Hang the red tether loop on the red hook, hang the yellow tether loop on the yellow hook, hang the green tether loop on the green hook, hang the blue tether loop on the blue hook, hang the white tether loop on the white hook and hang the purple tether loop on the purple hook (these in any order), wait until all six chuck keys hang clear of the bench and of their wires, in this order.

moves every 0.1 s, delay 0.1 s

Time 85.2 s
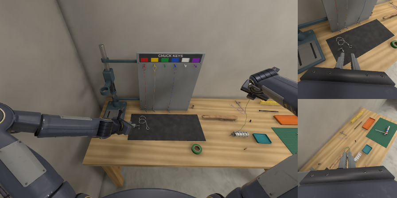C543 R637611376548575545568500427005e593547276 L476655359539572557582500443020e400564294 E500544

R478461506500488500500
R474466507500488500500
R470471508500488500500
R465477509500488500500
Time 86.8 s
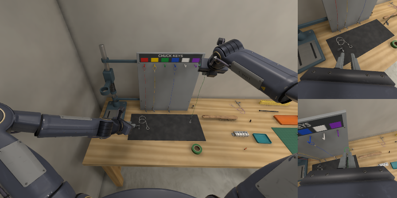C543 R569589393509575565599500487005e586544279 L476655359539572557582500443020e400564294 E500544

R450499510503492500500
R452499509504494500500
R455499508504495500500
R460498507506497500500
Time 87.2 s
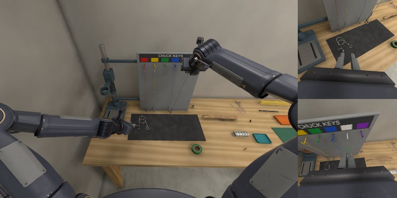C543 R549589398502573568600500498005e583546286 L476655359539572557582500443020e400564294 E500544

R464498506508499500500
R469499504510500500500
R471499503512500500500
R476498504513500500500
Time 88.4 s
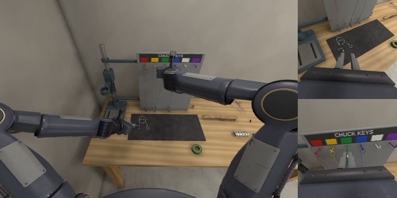C544 R523590408501530595600500499005e570546295 L476655359539572557582500443020e400564294 E500544

R501510505514500500500
R500509503515500500500
R501508502515500500500
R500507502516500500500
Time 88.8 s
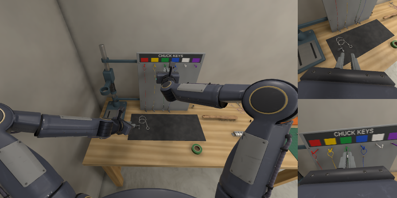C544 R523594411501511599600500499005e570550301 L476655359540572557582500443020e400564294 E500544

R500506502516500500500
R499503500511499500500
hold
R501499498501500500500
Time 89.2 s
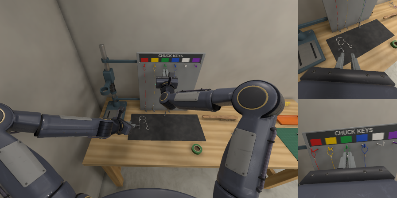C544 R523596412500493600600500500005e571557308 L476655359539572557582500443020e400564294 E500544

hold
hold
hold
hold
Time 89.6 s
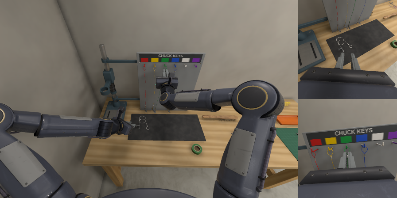C544 R523596412500493600600500500005e571557309 L476655359540572557582500443020e400564294 E500544

hold
R501499499
hold
hold
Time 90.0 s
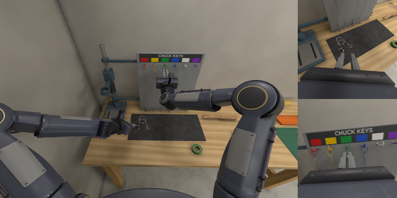C544 R523596412500493600600500500005e571557309 L476655359540572557582500443020e400564294 E500544

hold
hold
hold
hold
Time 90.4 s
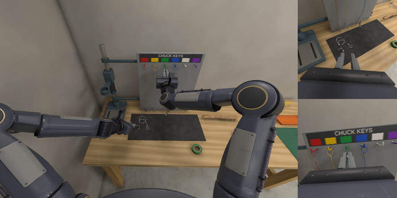C544 R523596412500493600600500500005e571557309 L476655359540572557582500443020e400564294 E500544

hold
R500499498500500500515
R500500497 L499499498
R500502487496500500500 L492499493500502500500
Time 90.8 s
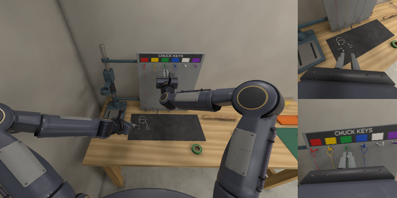C544 R523596412501493600600500499005e571557309 L476655359540572557582500443020e400564294 E500544

R500505475492500500500 L482499486500505500500
R500508463488500500500 L471499478500509500500
R500512458484500500500 L463499473500511500500
R500517462481500500500 L458499470500513500500
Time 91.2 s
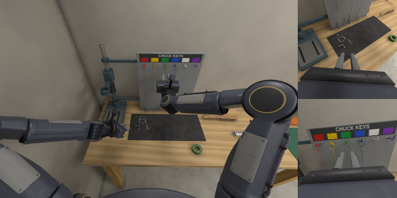C544 R523599401500505600600500500020e572552303 L467655352544572553577500436020e398560286 E500544

R500520469480500500500 L457499469500513500500
R499522475480500501500 L458500469500513500500
R499523477480500501500 L461500471500512500500
R500523479480500500500 L469500478500509500500
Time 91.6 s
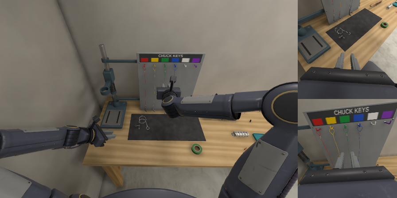C543 R523608389500532595600501500020e573546293 L450655340553572545564500423020e399552270 E500544

R501522479480500500500 L478500484500506500500
R501521479480500500500 L489500491500504500500
R501520480482500500500
R500516483485500500500
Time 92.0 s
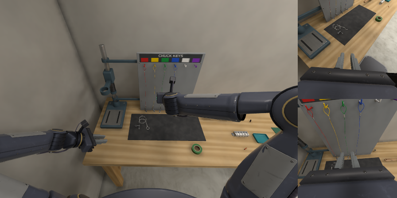C543 R523617381500557582600500500020e573543288 L442655335557572540558500418020e400550265 E500544

R500511488490500500500
R501505493494500500500
R501502497
hold
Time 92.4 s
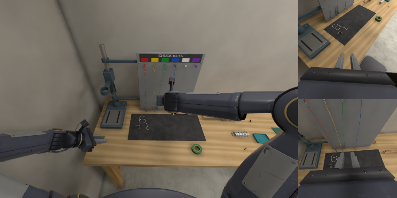C543 R523621377500567574600500500020e574543288 L442655335557572540558500418020e400550265 E500544

hold
hold
B501498500
B503491500
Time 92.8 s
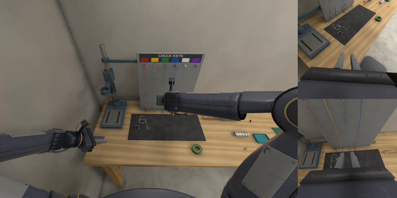C543 R523621377500567574600500500020e574543288 L442655335557572540558500418020e400550265 E500544

B506482500
B510472499
B513464499
B516456499
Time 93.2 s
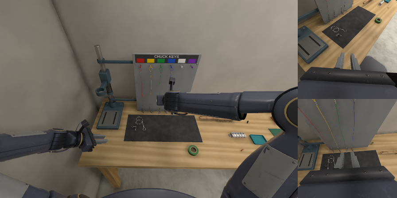C543 R523621377500567574600500500020e572543287 L442655335557572540558500418020e399550265 E500544

B518449499
B521443499
B522439499
B524434499
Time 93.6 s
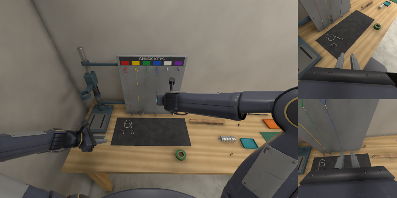C543 R523621377500567574600500500020e571543287 L442655335557572540558500418020e398550264 E500544

B524433499
B524432499
B524431498
B524432498
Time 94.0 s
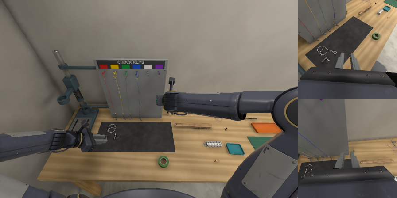C543 R523621377500567574600500500020e570543286 L442655335557572540558500418020e397550264 E500544

B523437499
B522440499
B519446499
B517453499
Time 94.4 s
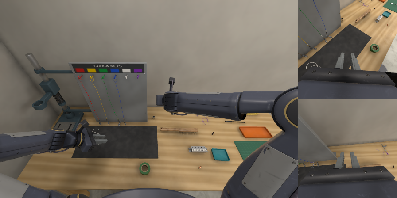C544 R523621377500567574600500500020e570543286 L442655335557572540558500418020e397550264 E500544

B514460499
B511469499
B508477500
B505486500
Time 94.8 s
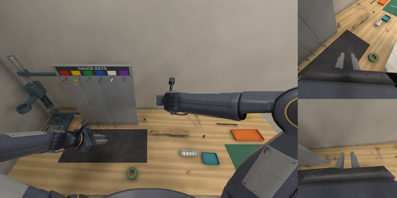C543 R523621377500567574600500500020e572543287 L442655335557572540558500418020e399549265 E500544

hold
hold
hold
hold
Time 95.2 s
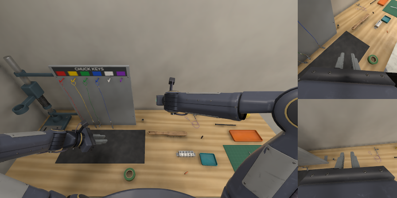C543 R523621377500567574600500500020e574543288 L442655335557572540558500418020e401549265 E500544

hold
hold
hold
hold
